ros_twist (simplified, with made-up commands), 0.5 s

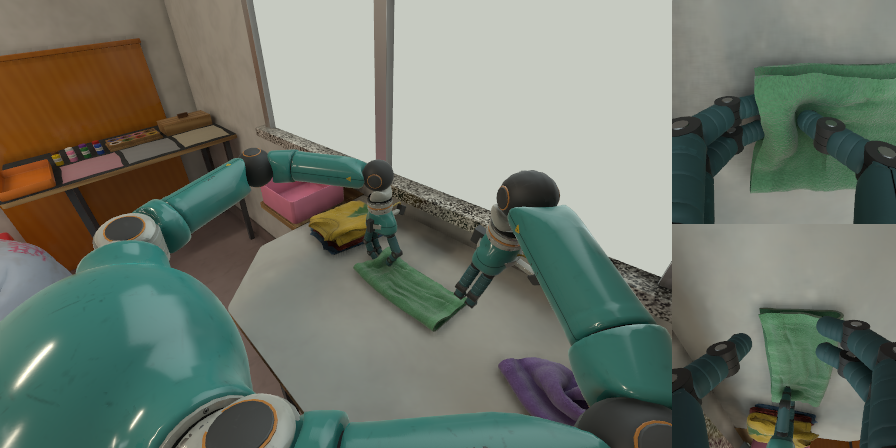R 579 -195 126, 14 22 -96, -99 1 -14, 50, tips 0 -34 145, 12 33 147, -12 33 147. L 600 71 19, 0 -9 -100, -6 -99 9, 23, tips 0 19 143, 12 -21 145, -12 -20 145. Base. Camera 106 -402 598, 49 67 -56, 77 -63 -8

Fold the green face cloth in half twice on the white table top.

right_twist: {linear: {x: 0.000, y: 0.000, z: 0.000}, angular: {x: 0.00, y: 0.00, z: 0.00}}
right_gripper: {position: 0.050}
right_thumb: {thumb_x: 0.000, thumb_y: 0.000, thumb_z: 0.000}
right_index: {index_x: 0.000, index_y: 0.000, index_z: 0.000}
right_middle: {middle_x: 0.000, middle_y: 0.000, middle_z: 0.000}
left_twist: {linear: {x: -0.002, y: -0.013, z: 0.000}, angular: {x: 0.00, y: 0.00, z: 0.00}}
left_gripper: {position: 0.006}
left_thumb: {thumb_x: 0.000, thumb_y: -0.012, thumb_z: -0.001}
left_index: {index_x: 0.000, index_y: 0.013, index_z: -0.001}
left_middle: {middle_x: 0.000, middle_y: 0.013, middle_z: -0.001}
cmd_vel: {linear: {x: 0.000, y: 0.000}, angular: {z: 0.000}}
